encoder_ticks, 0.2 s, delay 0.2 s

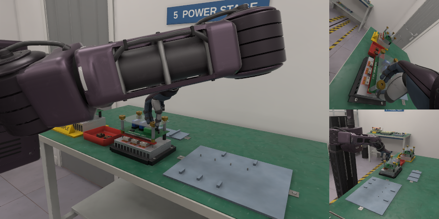R joints 113 52 -113 116 107 -44 -12, 444 -88 126, 0 0 -100, 37 93 -1, 25, tips 12 21 104, 20 58 105, 5 58 105, -8 33 54, -18 34 49. Torso joints 564. Base. Camera -59 -476 324, 80 55 -24, 57 -82 2
3333,2642,759,3371,3269,1552,1916,25,12,21,104,20,58,105,5,58,105,-8,33,54,-18,34,49,564,0,0,2048

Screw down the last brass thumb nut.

3173,2528,939,3118,3541,1187,1217,17,13,25,104,20,55,105,5,54,105,-8,33,54,-18,33,50,564,0,0,2048
